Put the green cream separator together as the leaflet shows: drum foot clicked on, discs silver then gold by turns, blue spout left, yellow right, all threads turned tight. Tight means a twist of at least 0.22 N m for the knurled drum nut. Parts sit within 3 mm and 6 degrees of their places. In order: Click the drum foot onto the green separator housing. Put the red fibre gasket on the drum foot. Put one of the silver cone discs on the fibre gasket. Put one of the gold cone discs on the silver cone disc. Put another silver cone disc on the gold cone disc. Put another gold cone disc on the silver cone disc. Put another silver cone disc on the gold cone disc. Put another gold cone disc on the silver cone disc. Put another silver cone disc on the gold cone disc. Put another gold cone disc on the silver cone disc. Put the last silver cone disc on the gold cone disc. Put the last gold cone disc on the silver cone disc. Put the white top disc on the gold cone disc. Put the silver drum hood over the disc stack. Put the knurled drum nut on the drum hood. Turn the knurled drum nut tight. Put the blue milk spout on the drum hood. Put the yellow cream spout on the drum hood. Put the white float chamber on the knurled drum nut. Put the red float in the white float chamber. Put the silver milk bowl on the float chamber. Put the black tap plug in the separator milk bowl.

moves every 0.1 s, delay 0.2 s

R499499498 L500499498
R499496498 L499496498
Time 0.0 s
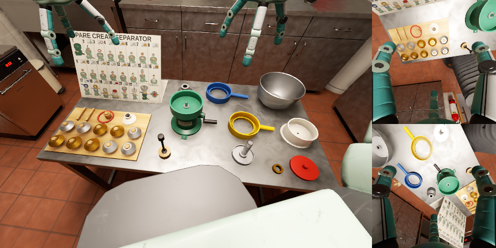C553 R537550349500600500402500478142t500418647i571541647m429541647e594516316 L430551353500600500598500522142t500582647i571459647m429459647e401507291 E487553

R500490499e498492502 L499490498e502493503
R500480499e498482502 L499481498e502484503
R500472499e498474501 L500472499e503475503
R499468498e497470501 L500468498e505472502
R499468498e497471501 L500469498e505473502
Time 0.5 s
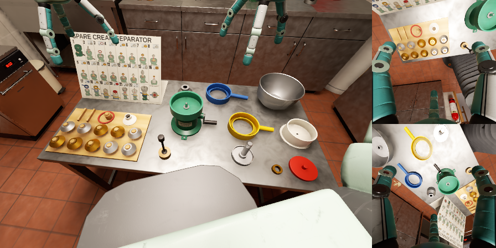C553 R537549349500600500402500478142t500418647i571541647m429541647e594514316 L430551353500600500598500522142t500582647i571459647m429459647e401506290 E487553

R499471498e497473501 L500472498e503475502
R500474499e498476502 L499474499e502477503
R500478499e499479503 L499478499e500479503
R500486499e500486503 L500486499e499486503
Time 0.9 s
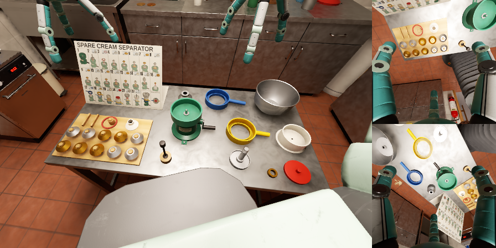C553 R537548349500600500402500478142t500418647i571541647m429541647e594514316 L430550353500600500598500522142t500582647i571459647m429459647e401505290 E487553

L500495498
R499499498
hold
hold
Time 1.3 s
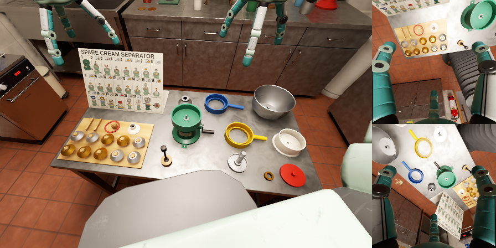C553 R537551349500600500402500478142t500418647i571541647m429541647e594517316 L430552353500600500598500522142t500582647i571459647m429459647e400508291 E487553

hold
hold
B500502494
B500507480
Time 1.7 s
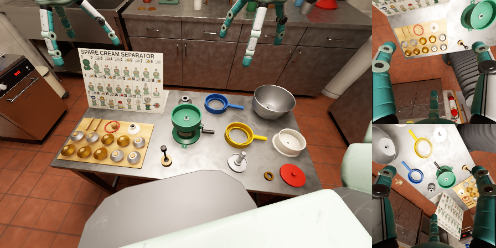C553 R537550349500600500402500478142t500418647i571541647m429541647e594516316 L430552353500600500598500522142t500582647i571459647m429459647e400508290 E487553

B500514462
B500520447
B500524437
B501526433
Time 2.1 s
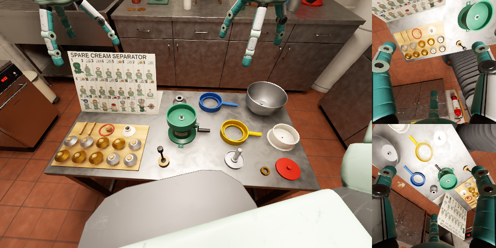C553 R537550349500600500402500478142t500418647i571541647m429541647e593516316 L430552353500600500598500522142t500582647i571459647m429459647e399508290 E487553

B501525434
B501521442
B500516455
B500510471
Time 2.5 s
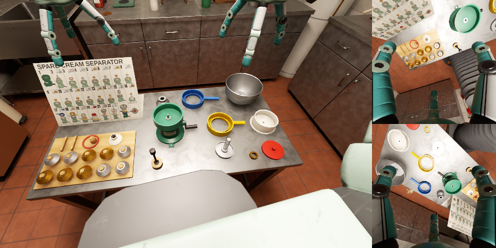C553 R537550349500600500402500478142t500418647i571541647m429541647e595516317 L430552353500600500598500522142t500582647i571459647m429459647e401508291 E487553

hold
hold
hold
hold
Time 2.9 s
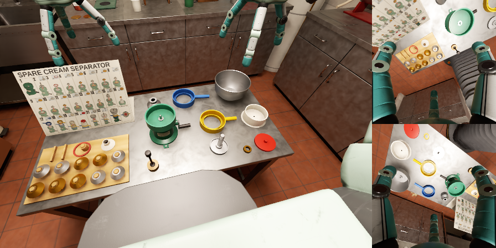C553 R537550349500600500402500478142t500418647i571541647m429541647e594516316 L430552353500600500598500522142t500582647i571459647m429459647e401508291 E487553

hold
hold
E512499
E538496
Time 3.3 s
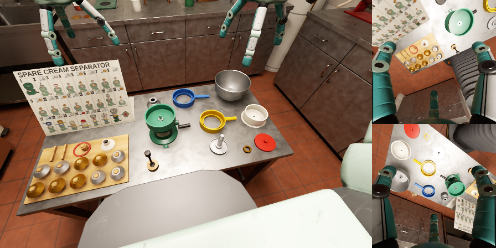C553 R537550349500600500402500478142t500418647i571541647m429541647e594516316 L430552353500600500598500522142t500582647i571459647m429459647e400507290 E487553

E568492
E586490
E583491
E558494
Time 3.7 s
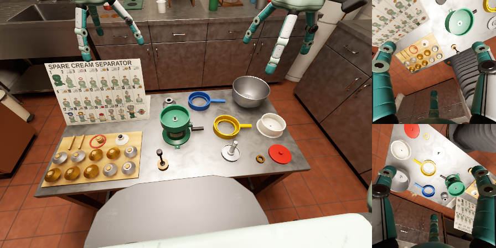C552 R562551337500600500400500500142t500418647i571541647m429541647e610517292 L458552364500600500600500500142t500582647i571459647m429459647e416508309 E499551

hold
hold
hold
hold
